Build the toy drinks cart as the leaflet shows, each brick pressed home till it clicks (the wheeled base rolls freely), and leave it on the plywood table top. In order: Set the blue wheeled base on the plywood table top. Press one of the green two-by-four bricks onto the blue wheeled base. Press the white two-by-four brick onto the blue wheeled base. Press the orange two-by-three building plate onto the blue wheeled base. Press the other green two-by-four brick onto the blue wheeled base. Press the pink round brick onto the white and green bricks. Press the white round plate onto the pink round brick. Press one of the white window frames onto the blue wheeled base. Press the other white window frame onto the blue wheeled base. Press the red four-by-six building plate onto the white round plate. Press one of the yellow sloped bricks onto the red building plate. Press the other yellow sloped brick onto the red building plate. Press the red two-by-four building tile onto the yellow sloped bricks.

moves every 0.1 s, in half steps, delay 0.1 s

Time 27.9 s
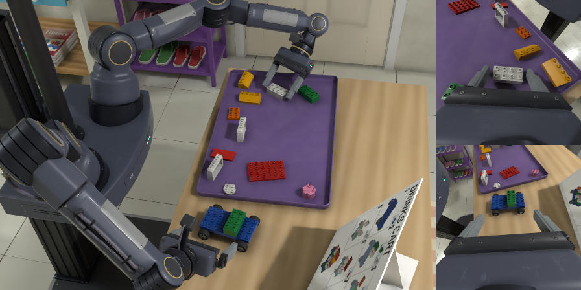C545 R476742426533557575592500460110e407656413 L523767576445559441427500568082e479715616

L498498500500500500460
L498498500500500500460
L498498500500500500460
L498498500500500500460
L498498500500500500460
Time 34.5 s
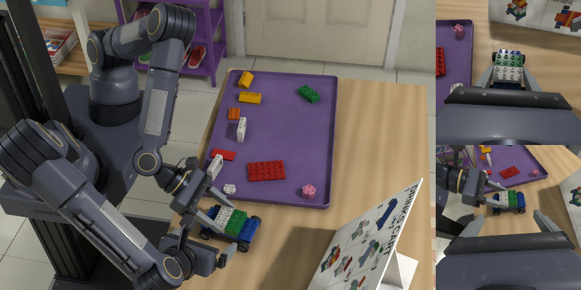C545 R476742426533557575592500460110e408657413 L485760452575558468461500408063e460668520

L497510505501500504500
L496502503500500502500
L496494503
L496490503
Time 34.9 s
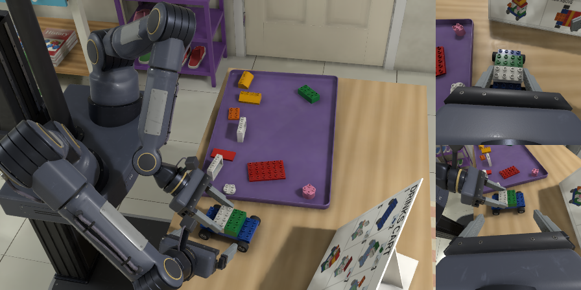C545 R476743426533557575592500460110e407657413 L485760452574559468461500408063e460667521

L498490502498500500500
hold
hold
hold
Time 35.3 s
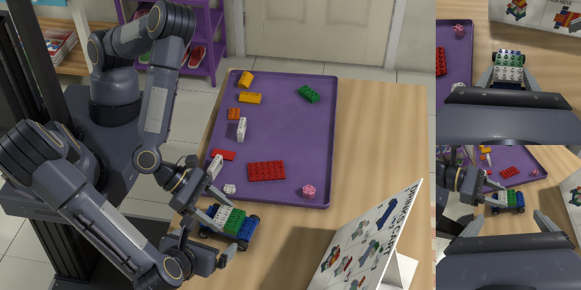C545 R476742426533557575592500460110e407656413 L485758452574559468461499408063e460666521

L498500502
L498504502
L498504502
L498502502500500498513
hold
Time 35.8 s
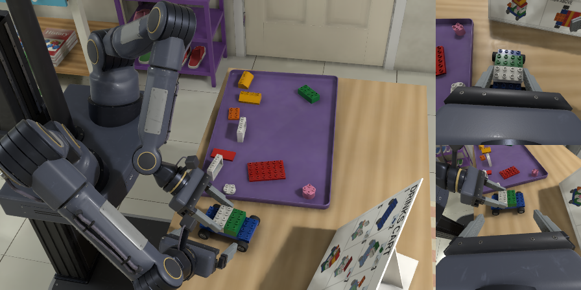C545 R476742426533557575592500460110e407656413 L485759452574559468461499408063e460667521

hold
hold
hold
hold
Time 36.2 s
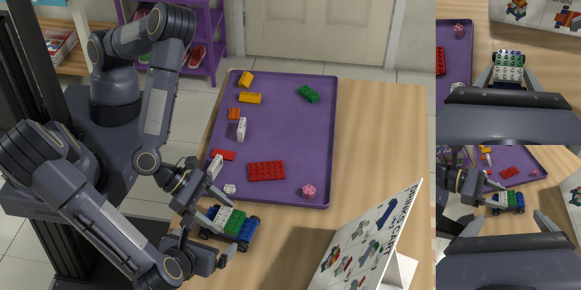C545 R476742426533557575592500460110e407656413 L485759452574559468461499408075e459667521

L498496502
L498478502
L499458506500500502474
L503446530500492502500
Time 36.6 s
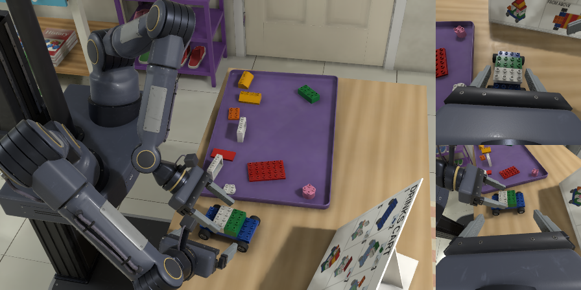C545 R476742426533557575592500460110e407656413 L485756452574559468461499408076e459666522

L507446556500484502500
L505462568501474504500
L506480574503466506500
L506492574503462506500
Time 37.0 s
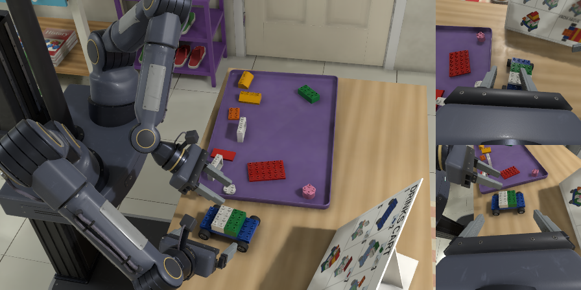C545 R476742426533557575592500460110e407656413 L486747464576561479474499403050e458658530

L506496572501462506500
L506498572501462506500
L506498570501462506500
L504500570501462506500
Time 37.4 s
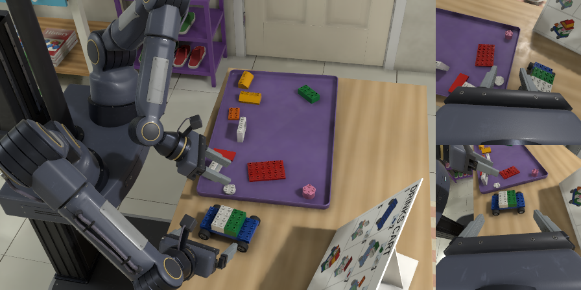C545 R476742426533557575592500460110e407656413 L488746479576565501502499400050e458655533

L503500568499464506500
L503500568499464506500
L503500568499464506500
L501500569497462507500
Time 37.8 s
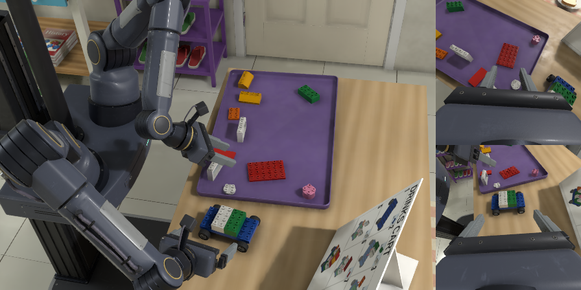C545 R476742426533557575592500460110e407656413 L489747494570568521529499404050e459654537

L501502567497462507500
L501502567499464506500
L501502569499464504500
L499504567497464505500
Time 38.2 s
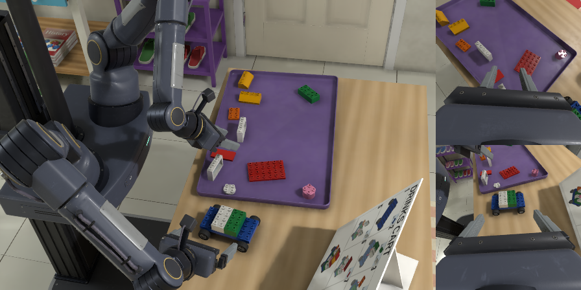C545 R476742426533557575592500460110e407656413 L489747508559572538554500416050e460652543

L499504567495462505500
L501504565495462505500
L499504567497462505500
L499506567497464505500
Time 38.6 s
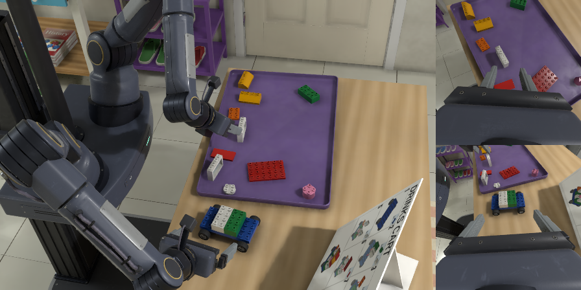C545 R476742426533557575592500460110e407656413 L490748522544575550576499435050e462651550

L499506565495464505500
L500506563494464503500
L500508563494464503500
L498508563494462503500e509502543
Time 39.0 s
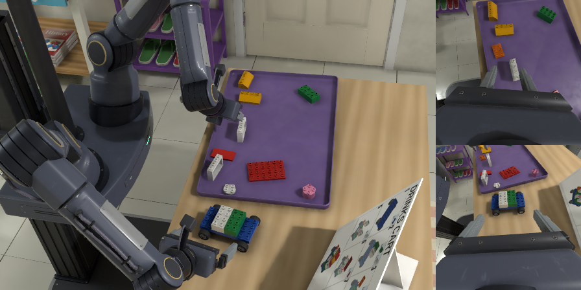C545 R476742426533557575592500460110e407656413 L490750536527578557590500457050e463650558

L498510563494464501500
L501514567494464501500
L501516565494468501500
L501522555496476501500
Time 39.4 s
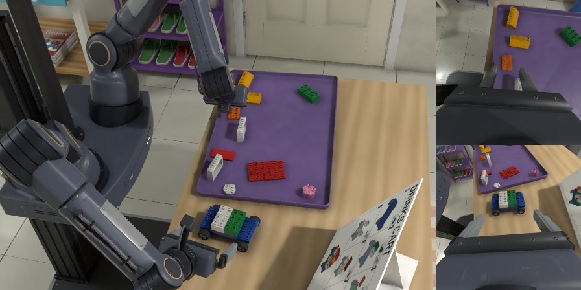C545 R476742426533557575592500460110e407657413 L490753549510581558599500483050e465650567

L501524540498486500500
L499514520
hold
L498498502
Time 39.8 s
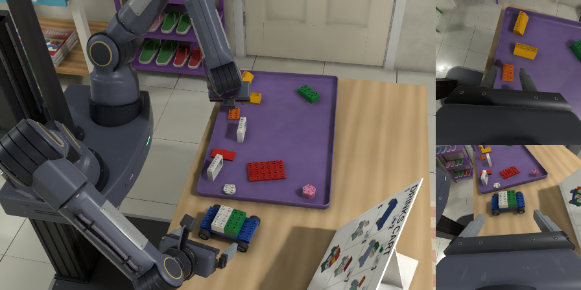C545 R476742426533557575592500460110e407657413 L491757556504582557600500492050e466651571

hold
L498502502
L500514500498498500500
L502526500
L502538500
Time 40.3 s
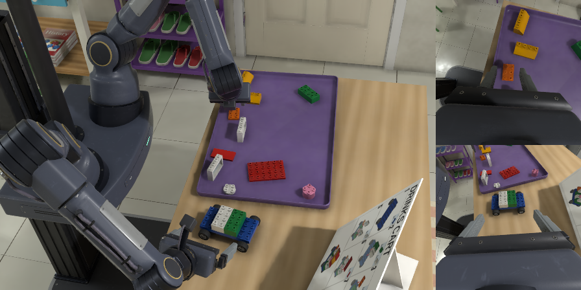C545 R476742426533557575592500460110e407657413 L491759556504582557600500493050e466652571

L500542500
L498536502
L498524502
L496512501
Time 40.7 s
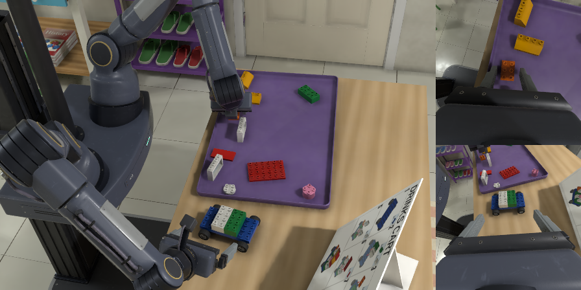C545 R476742426533557575592500460110e407657413 L491767556504582557600500493050e471656568

L498504500
hold
L498498502500500500460
L498498502500500500460
L498498502500500500460
hold
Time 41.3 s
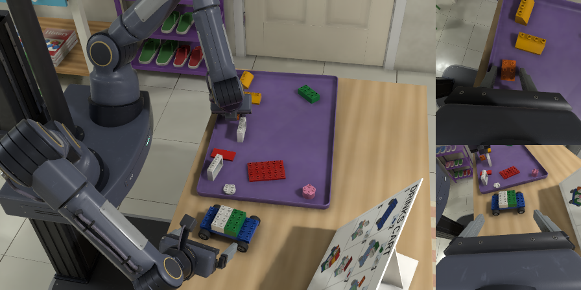C545 R476742426533557575592500460110e407657413 L491768556504582557600500493050e472657567

L498500502498500498460
L498500502498500498469
L498496502500500500500
L500478502
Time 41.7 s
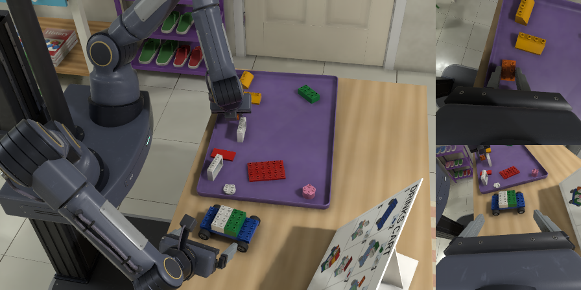C545 R476742426533557575592500460110e407657413 L491768556504582556600500493031e471657567

L500456498500502500500
L501432484500510500500
L504418465500522500500e465466510
L506430450500530500500
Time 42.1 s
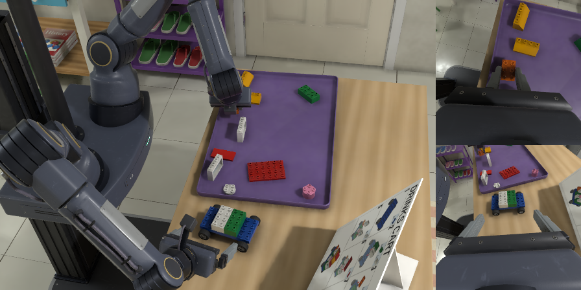C545 R476742426533557575592500460110e407657413 L491759554506582556599500490031e467652569

L508446440500536500500
L508462436500538500500
L507468432500538498500
L508474428500538498500
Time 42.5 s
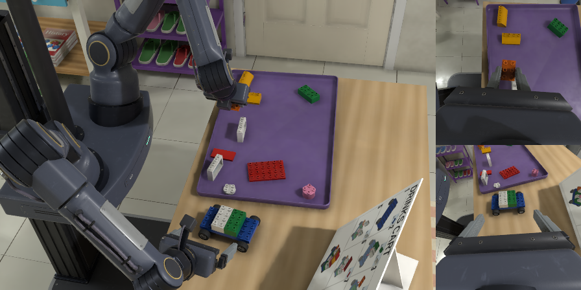C545 R476743426533557575592500460110e407656413 L493746542520582553594500465031e462648568

L509478430500538500500
L508480428500538500500
L506482428500538500500
L506486426500538500500
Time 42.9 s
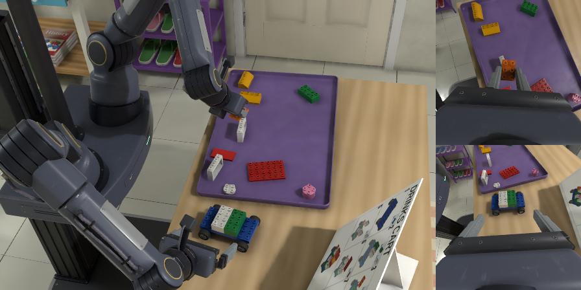C545 R476743426533557575592500460110e407656413 L495741525534582546580500440031e461648561

L506488426500538498500
L508488424500538498500e508512474
L506490424498538500500
L506494426498538500500
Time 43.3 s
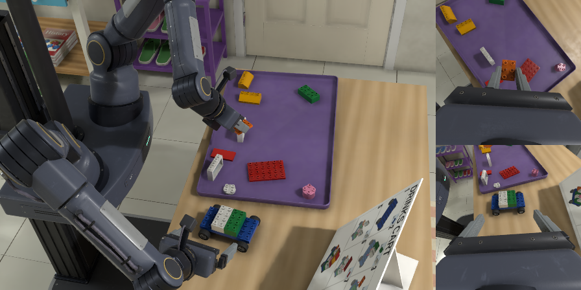C545 R476743426533557575592500460110e407656413 L497739508546582534559500420031e462649555

L506494426500538498500
L506496424500540500500
L503498422500540500500
L503498422498538498500
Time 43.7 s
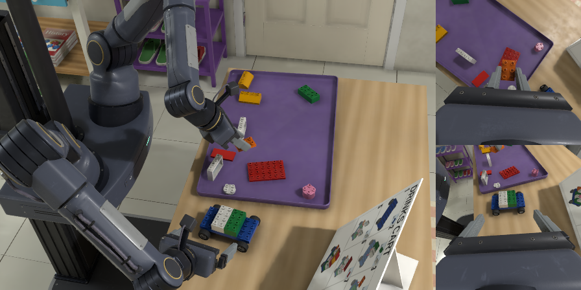C545 R476742426533557575592500460110e407656413 L498738491554582520533501406031e463652549

L503500422498538500500
L504504424500538500500
L504506424500538498500
L502508425498538500500
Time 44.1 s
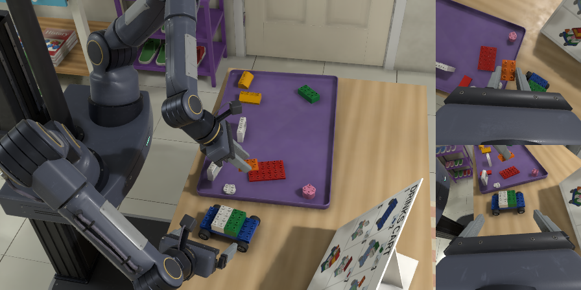C545 R476742426533557575592500460110e407656413 L499738474557582504505501400031e464656543

L501512423498538500500
L503518422498538500500
L501528423498538500500
L501550435498532498500
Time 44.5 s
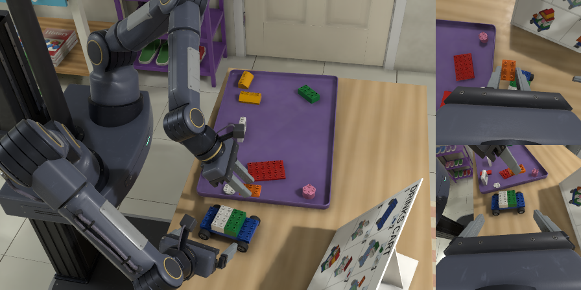C545 R476742426533557575592500460110e407656413 L500741457555582487477500403031e467662536

L500570449500522498500
L497566472500512500500
L497550492
L499526504
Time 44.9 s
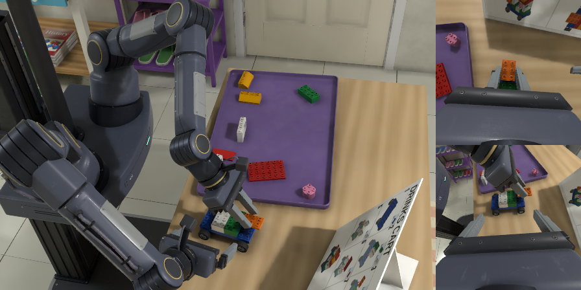C545 R476743426533557575592500460110e407656413 L500754445553582478460501408031e469671529

hold
hold
hold
L495504505498498498500
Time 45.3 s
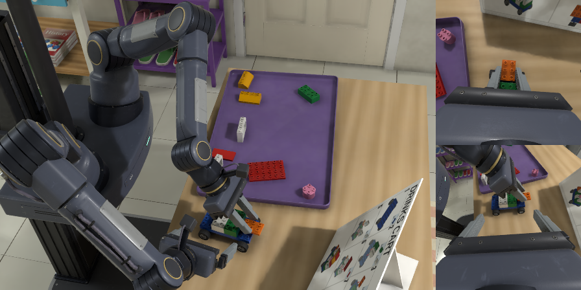C545 R476742426533557575592500460110e407656413 L500758445552582477460500408031e470673528

L491508508
L493508507
L497506505
L498508502
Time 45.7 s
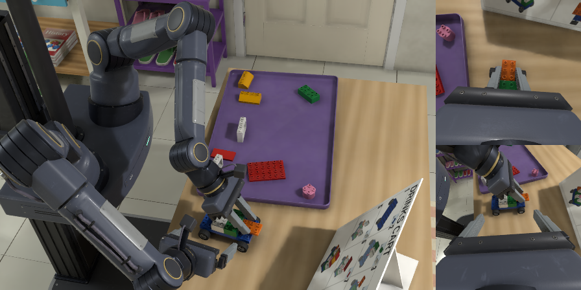C545 R476742426533557575592500460110e407656413 L499759446553582477461500408031e470672528

L498508500
hold
hold
L498508502
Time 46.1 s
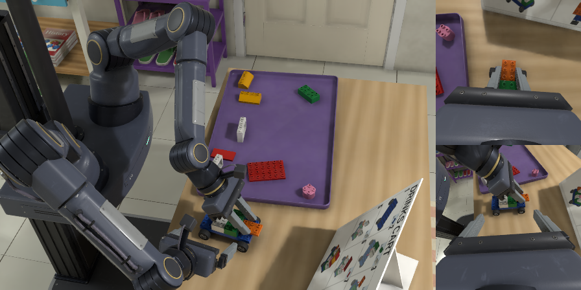C545 R476742426533557575592500460110e407656413 L499760446553581477461499408031e470673528

hold
hold
L498506502
hold
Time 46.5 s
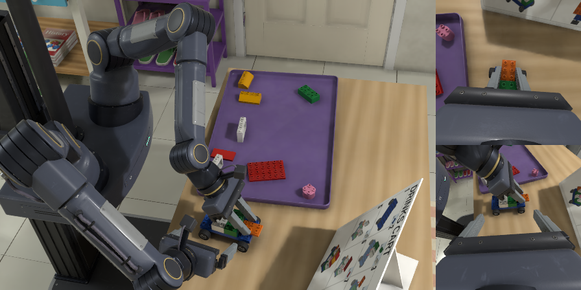C545 R476743426533557575592500460110e407657413 L499760446554581477461500408031e470673528

L496510503
L496514503502500502500
L496518503
L498518502503500504500
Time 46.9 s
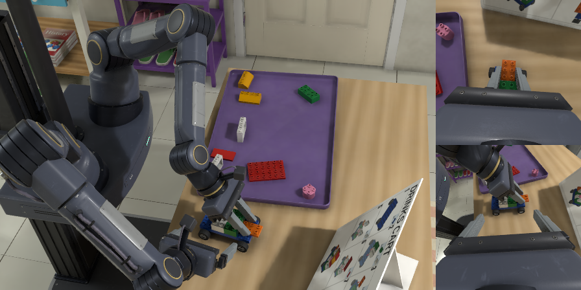C545 R476742426533557575592500460110e407656413 L499761446554581477461500408031e470673527

hold
L496520503
L496516503
L494510503500500502500
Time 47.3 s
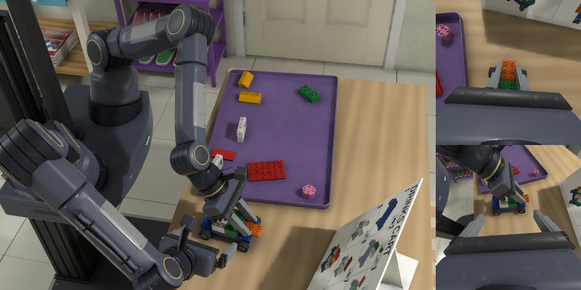C545 R476742426533557575592500460110e407657413 L499761446553581478461500408031e470674527

L494504503
L496496503498500500500
L498492502
L498490502
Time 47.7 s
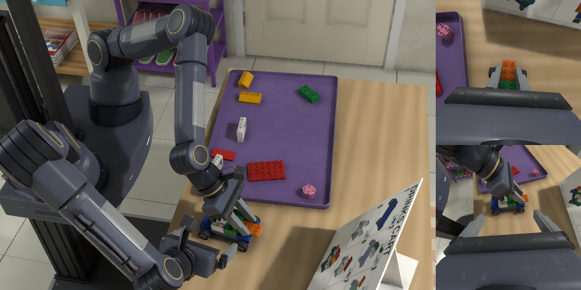C545 R476743426533557575592500460110e407657413 L499761446553581477461500408031e470673527

L498492502
hold
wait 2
L498500502
L498504502
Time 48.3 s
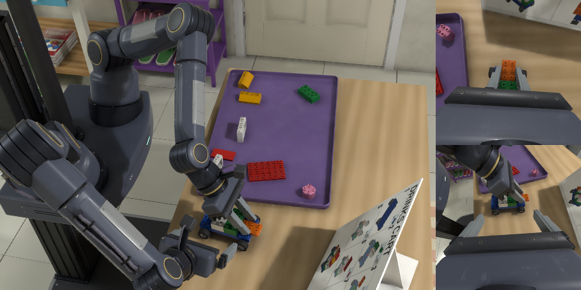C545 R476742426533557575592500460110e407656413 L499760446553581477461500408031e470673528

L498504502
L498502502500500500513
hold
hold
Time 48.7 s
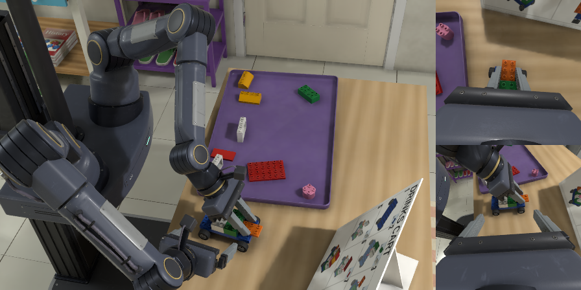C545 R476742426533557575592500460110e407656413 L499761446553581477461500408031e470673527

hold
L498496502
L498476502
L501456508500500498538
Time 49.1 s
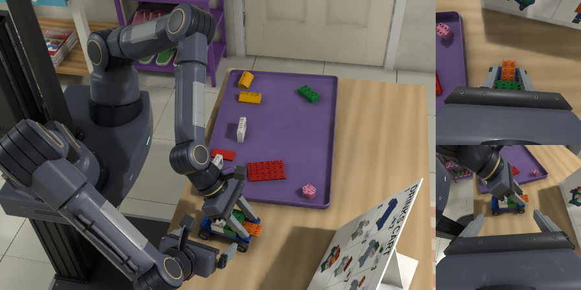C545 R476742426533557575592500460110e407656413 L499761446553582477461500408044e470673527

L512450535500496498500
L525454565500490498500
L535468589497484494500e509466563
L540480605497480492500
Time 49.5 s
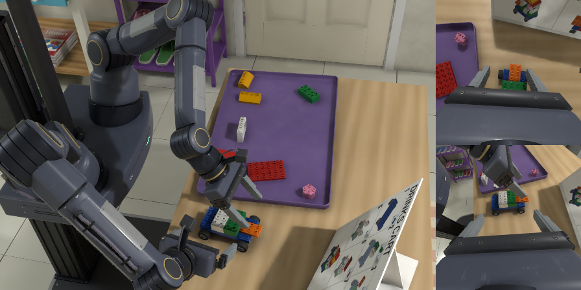C545 R476742426533557575592500460110e407656413 L502751453555581479464500407082e469666534

L543490611499476492500
L542492607499474492500
L542494605498474490500
L542496609500474490500
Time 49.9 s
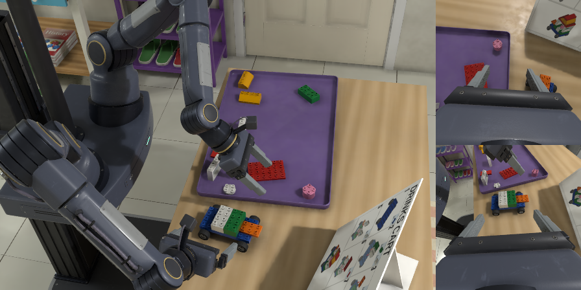C545 R476742426533557575592500460110e407656413 L511748475563577487480500402082e470659548

L540498609501474492500
L540498609501474492500
L541498611500472490500
L540500607500474490500
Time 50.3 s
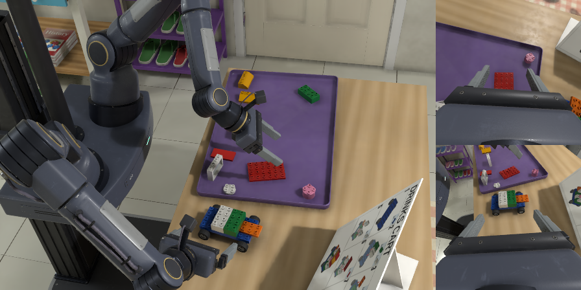C545 R476742426533557575592500460110e407657413 L521748499569572500500500400082e469655558

L541502611500474490500
L541502611503474491500
L539502611503472491500
L539502613502472489500e508506535
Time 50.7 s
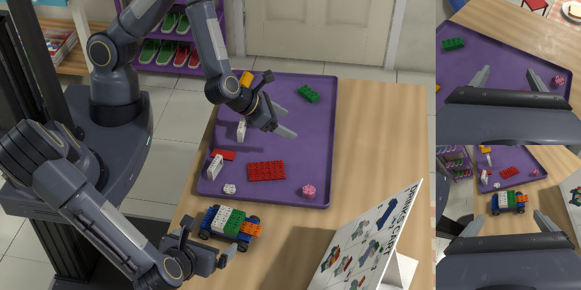C545 R476742426533557575592500460110e407657413 L530748522573567514519500402082e468654566

L539506611505474491500
L538508607505474491500
L538508609505474491500
L538510609503474491500
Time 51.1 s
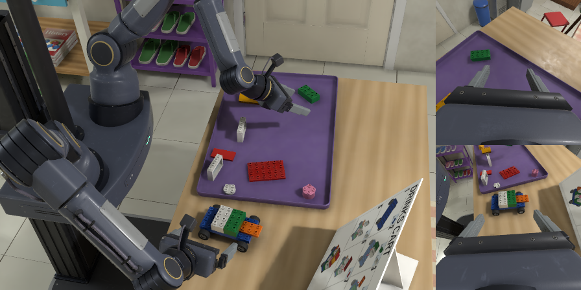C545 R476742426533557575592500460110e407656413 L539750546572562531539500408082e470655573

L536514606503478493500
L532518598503482493500
L524520573503488495500
L516520546502494498500
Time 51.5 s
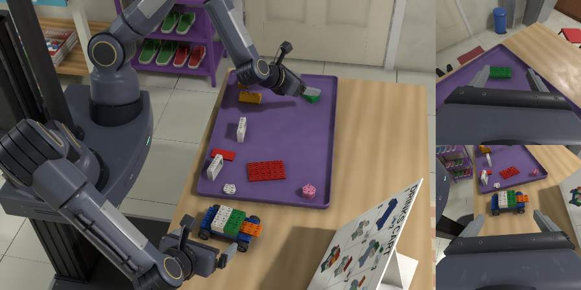C545 R476742426533557575592500460110e407656413 L547753568569557544553500415082e472659579

L506514523
hold
L498498500
hold
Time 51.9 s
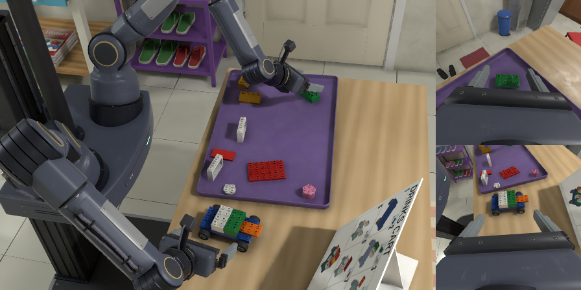C545 R476742426533557575592500460110e407656413 L549756574569556546556500417082e474661581

hold
hold
hold
L498498500
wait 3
L500512500500498500500
L500526500
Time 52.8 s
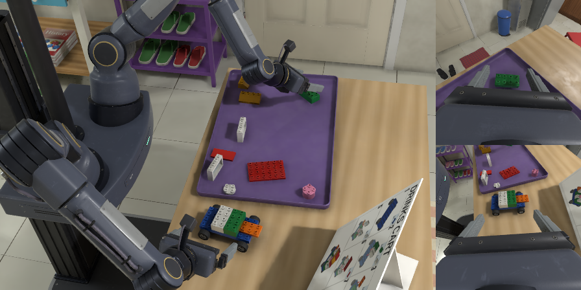C545 R476742426533557575592500460110e407656413 L550756574569556546556500417082e474661580

L498536500
L498540502
L498536502
L498524500
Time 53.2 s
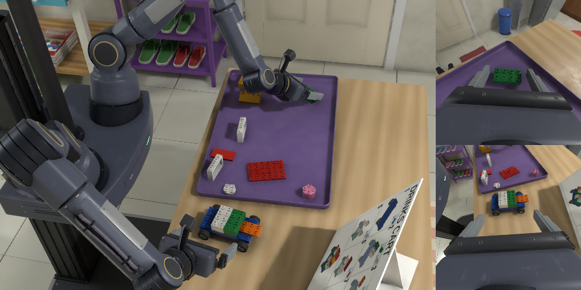C545 R476742426533557575592500460110e407656413 L550764574568556547556500417082e478666579

L498510500
hold
hold
L498500500500500500460
L498500500500500500460
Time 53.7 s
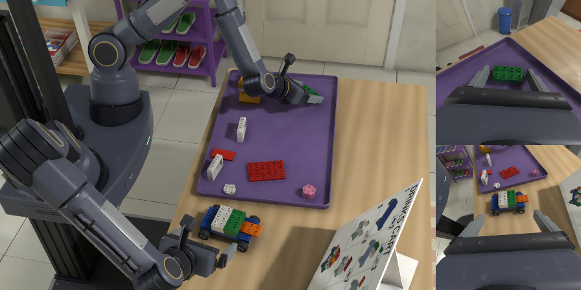C545 R476742426533557575592500460110e407656413 L550766574568556547556500417082e480668578

L498500500500500500460
L498498502
L498498502500500498460
L498498502500500498490
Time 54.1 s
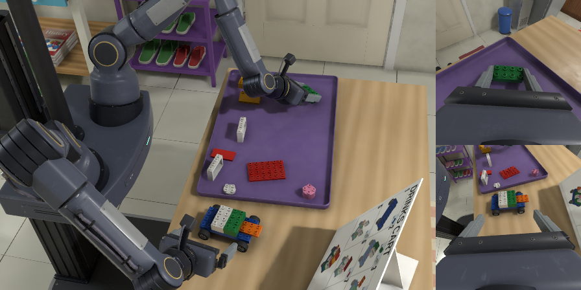C545 R476742426533557575592500460110e407656413 L550767574568556547556500417063e480668578

L498496500500500500490
L498480498500500500490
L492460491500502500500
L478450467500506500500
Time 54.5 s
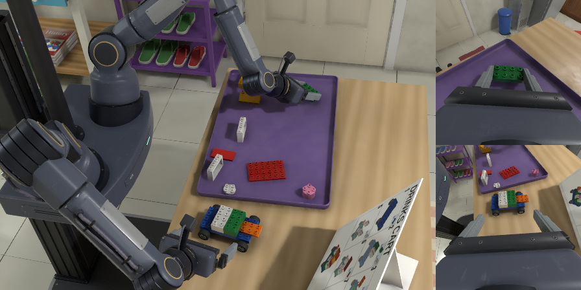C545 R476742426533557575592500460110e407656413 L549764573569556547556500417063e479667578

L462452439500510500500
L450462421500516500500
L445470414500522500500
L444476410500524500500
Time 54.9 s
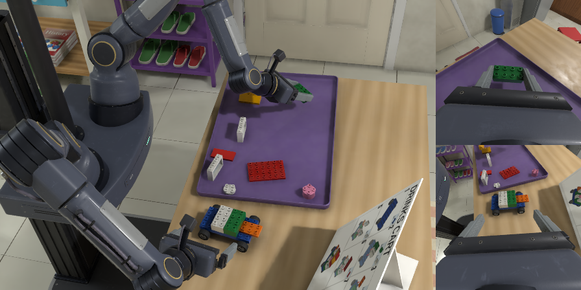C545 R476742426533557575592500460110e407656413 L541755559573556539548500412063e474660576

L444482410500524500500
L444484408500524500500
L442486408500524500500
L443488410500524500500
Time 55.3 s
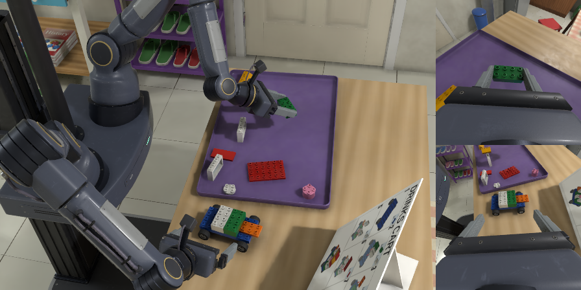C545 R476742426533557575592500460110e407656413 L529751539579556526531500405063e470655570

L442488406500524500500
L442490408500524500500
L440492407500526500500
L440492407498526500500
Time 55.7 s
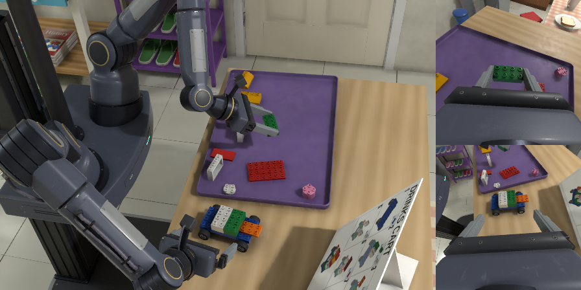C545 R476743426533557575592500460110e407656413 L516749519582556511513501401063e468654561

L440492407498524500500
L440494409500524500500
L443494410500526500500
L440496409500526500500
